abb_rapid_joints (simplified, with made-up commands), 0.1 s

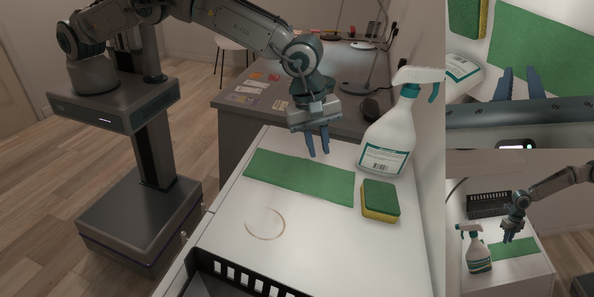R joints -79 63 15 49 -13 50 66, 115 764 877, -3 32 -95, 40 -86 -31, 20. Torso joints 491. Camera 666 776 1255, -73 -35 -59, -43 91 -1
MoveAbsJ [-79.0,63.3,14.9,48.9,-12.7,50.3,66.3], v10, fine, tool0;
g_MoveTo 20.3;
Set_torso [491.1];

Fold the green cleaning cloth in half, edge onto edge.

MoveAbsJ [-79.9,63.7,15.6,46.3,-14.2,58.1,60.3], v150, fine, tool0;
